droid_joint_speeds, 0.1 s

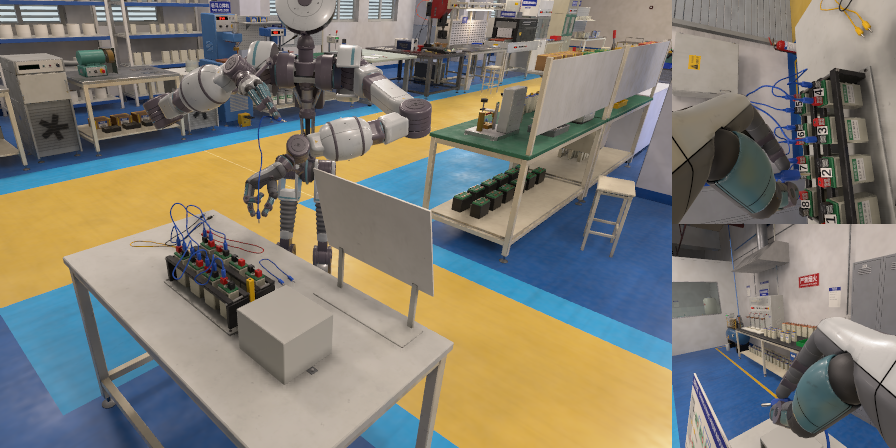R joints 75 41 -54 116 39 -58 81, 717 11 593, 34 64 -69, 91 -5 40, 0, tips 22 42 153, 24 70 156, 9 55 80. L joints 85 35 -97 104 39 -35 -10, 725 -49 272, 69 3 -72, -3 100 1, 7, tips 22 -38 153, 24 -76 155, 9 -54 93. Torso joints 569. Base. Camera 2100 315 920, -90 -7 -44, -9 100 3

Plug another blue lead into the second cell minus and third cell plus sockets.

[0.00, 0.00, 0.00, 0.00, 0.00, 0.00, 0.00, 1.00, 0.000, 0.000, 0.000, 0.000, 0.000, 0.000, 0.000, 0.000, 0.000, 0.00, 0.00, 0.00, 0.00, 0.00, 0.00, 0.00, 0.98, 0.000, -0.015, 0.000, 0.002, 0.016, 0.000, 0.000, 0.000, 0.000, 0.000, 0.000, 0.000, 0.00]
